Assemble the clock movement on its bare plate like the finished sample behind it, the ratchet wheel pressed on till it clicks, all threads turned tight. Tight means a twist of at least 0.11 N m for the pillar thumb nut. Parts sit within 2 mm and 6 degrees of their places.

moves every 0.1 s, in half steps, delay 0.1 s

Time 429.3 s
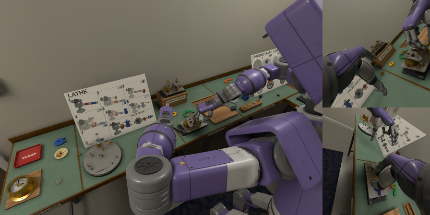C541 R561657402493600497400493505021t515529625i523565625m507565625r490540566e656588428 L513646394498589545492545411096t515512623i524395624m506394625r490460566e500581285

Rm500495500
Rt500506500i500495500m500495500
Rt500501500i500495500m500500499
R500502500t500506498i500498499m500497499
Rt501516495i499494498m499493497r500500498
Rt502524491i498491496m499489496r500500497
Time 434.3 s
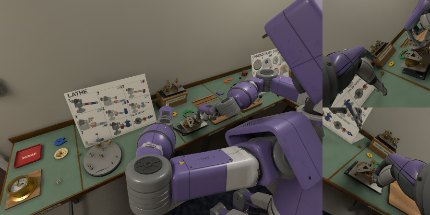C541 R559657402493600505449492586000t523548618i522557625m506558625r490543556e637603422 L513646394498589545492545411096t515512623i524395624m506394625r490460566e500581285

Rt491477505i501512502m500506500r500497507
Rt491478505i501507501m500506500r500499506
Rt495488503m500503500
Rt499498501i500499499
Rt501503500m500499500
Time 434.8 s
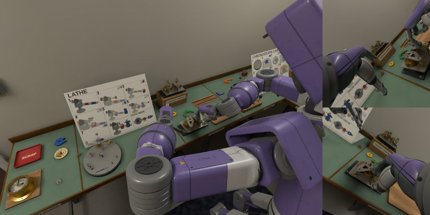C541 R559657401493600505449492586029t513523624i524568627m506566625r490540566e637603422 L513646394498589545492545411096t515512623i524395624m506394625r490460566e500581285

Rt502505500i500499499
Ri500499500
hold
Ri500499500
R504500498502498498500
R510500497502494496500t500501501i500499500
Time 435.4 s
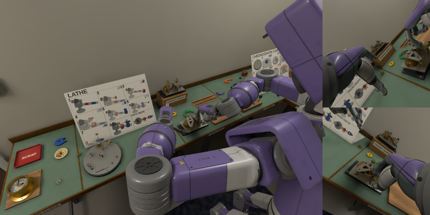C541 R559656401493600505449492586023t515528624i524566626m506565625r490540566e637603422 L513646394498589545492545411096t515512623i524395624m506394625r490460566e500581285

R510500499504468496500
R506500503504438496500
R502500504504420498500e570466522
R500500504504416500500
R500498504504416502500e561458512
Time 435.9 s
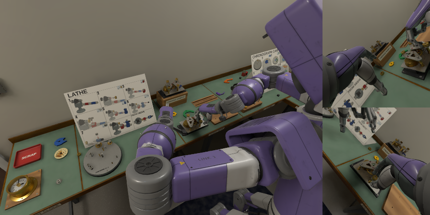C541 R561657401494600506420492560022t515528625i524565626m506565625r490540566e646598425 L513646394498589545492545411096t515512623i524395624m506394625r490460566e500581284

R500498504504420502500
R498500502502442502500
R498504502
R498504502
R500504500
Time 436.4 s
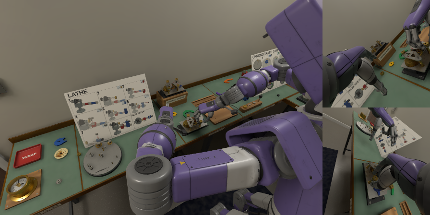C541 R561657402490599505401490507022t515528625i524565626m506565625r490540566e656590427 L513646394498589545492545411096t515512623i524395624m506394625r490460566e500581285

hold
R500500500
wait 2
Rt500505500i500494500m500496501
Ri500493500
Rt500506499i500493499m500495500
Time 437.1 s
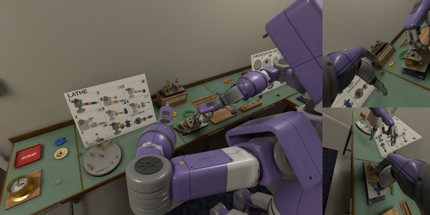C541 R561657402490599504401490508017t515530625i524562626m506563625r490540566e656591427 L513646394498589545492545411096t515512623i524395624m506394625r490460566e500581285

Rt500505500i500493500m500494500
Rt500501500i500498500m500494500
Rt500508498i499495498m500496498
Rt502518493i498492496m500493495r500500497
Rt503527488i497487494m499489493
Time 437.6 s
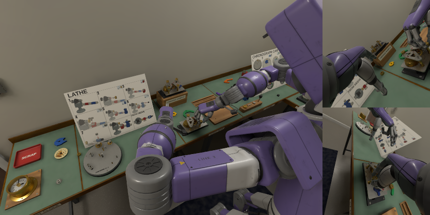C541 R561657402490599504401490508011t515533625i524558626m506559626r490540566e656590427 L513646394498589545492545411096t515512623i524395624m506394625r490460566e500581285

R502502500500506500500t502525490r500500497
R502500500500522500500i497487495m499488495r500500497
R502500500500538500500r500500497
R502500498500544500500e480524496
R502500498500544500500t503522491m500487494r500501497
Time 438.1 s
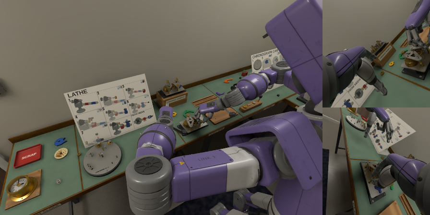C541 R561657401491599506404490527007t514536624i524557625m505560625r490540561e655594427 L513646394498589545492545411096t515512623i524395624m506394625r490460566e500581285

R504500498500544500500
R504500500502536500500
R504500500502520500500t507521491m500484493r500501498
hold
hold
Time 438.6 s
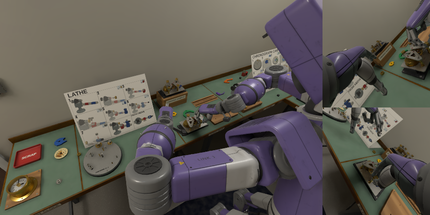C541 R561657401493599509416489553007t512537623i525556625m507562626r490542557e648599426 L513646394498589545492545411096t515512623i524395624m506394625r490460566e500581285

Rt508522492i496487495m498482492r500501499
R504502502500506498500
R504502500500522498500e478502496
R504502502500530498500t509522491
R504502502500520498500
hold
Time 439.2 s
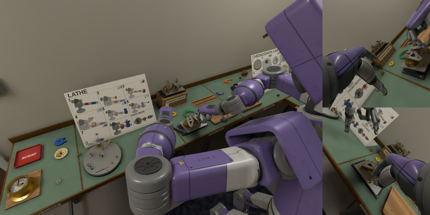C541 R561657401494599510423489563007t512537624i524556625m505562626r490543556e644600425 L513646394498589545492545411096t515512623i524395624m506394625r490460566e500581285

hold
Rt499516493m500481490
R502500500500500500500t495515493m501484493
Rm501485493
hold
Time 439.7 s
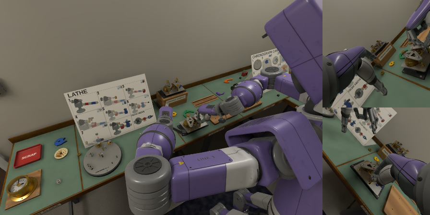C541 R560657401494599510425489565000t524549619i523554625m504561626r490543556e643601424 L512646394498589545492545411096t515512623i524395624m506394625r490460566e500581285

Rt494509496
hold
Rt493501500i500493497m499490496r500499502
Rt492488504i501502499m499499498r500499505
Rt491479505i501508500m500504499r500497507
Rt491478504i500508500m500504499r500498507
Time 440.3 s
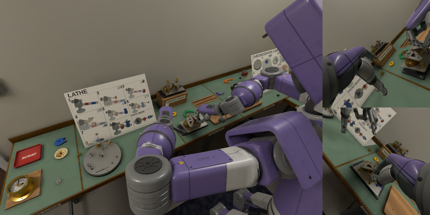C541 R560657401493599510425489565000t524549619i524559625m506562626r490542559e643601424 L513646394498589545492545411096t515512623i524395624m506394625r490460566e500581285

Rt490477505m500503500r500499505
Rr500500503
Rt499498500m500500499
R500500500t500502500i500499500
Rt501503500m500499500
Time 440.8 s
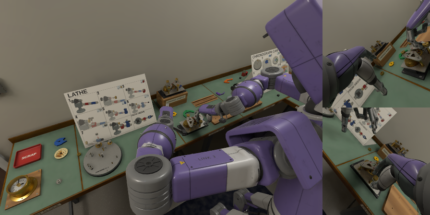C541 R561657401494599510425489565025t514526624i524566626m506566625r490540566e643601424 L513646394498589545492545411096t515512623i524395624m506394625r490460566e500581285

hold
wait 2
R502498502498498500500
R504496504496490500500
R503496506496462498500
R501498506496434498500e562468514
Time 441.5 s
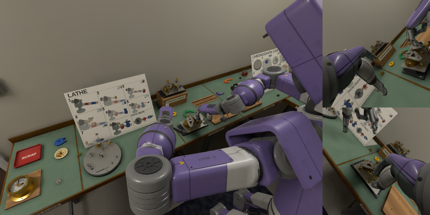C541 R561657401494600507420491560021t515529624i524565626m506565626r490540566e645600425 L513646394498589545492545411096t515512623i524395624m506394625r490460566e500581285

R501500506496420500500
R501500506496422500500e541450508
R498500504498450502500
R498502502498482502500
R500506500
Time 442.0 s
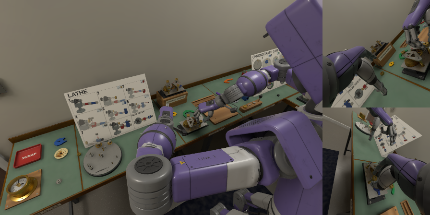C541 R561657402491600501401491508021t515529624i524565626m506565625r490540566e656590427 L513646394498589545492545411096t515512623i524395624m506394625r490460566e500581285

hold
hold
Rt500502500i500497500m500497500
Rt500504500i500494500m500495500
Rt500504500m500495500
Rt500504500i500494500m500495500
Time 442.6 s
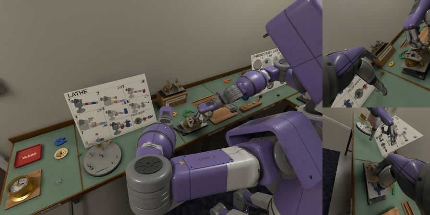C541 R561657402491600501401491507016t515531624i524561626m506562625r490540566e656591427 L513646394498589545492545411096t515512623i524395624m506394625r490460566e500581285

Rt500504500i500499500m500497500
Rt500501500i500498499m500499499
Rt501509497i499494498m500495498r500500499
Rt502518493i498488496m500491495r500500497
R502502500500504500500t502524490i497486495m499487494
R502502500500518500500r500500497
R502500498500534500500i497486495r500500497
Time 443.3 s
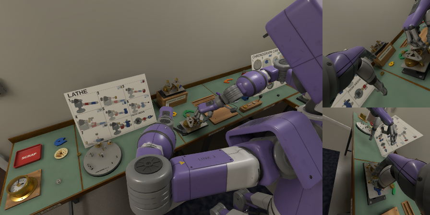C541 R561657402491600501401491508009t516535624i524559626m506559625r490540563e657591427 L513646394498589545492545411096t515512623i524395624m506394625r490460566e500581285

R504500500500542500500
R504500500500544500500r500500497e480522496
R504500500500546500500t504521492m500487494r500501497
R506500499500542500500
R504500500502526498500i496485494m501486494r500501498
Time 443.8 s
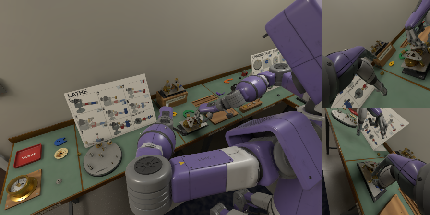C541 R561657401492600503410491543007t513537623i525558626m505559625r490540559e653598426 L513646394498589545492545411096t515512623i524395624m506394625r490460566e500581285

R504500502502510498500
Rt507520492i495483493m500485493r500501498
hold
R504502498500502500500
R504502498500518498500
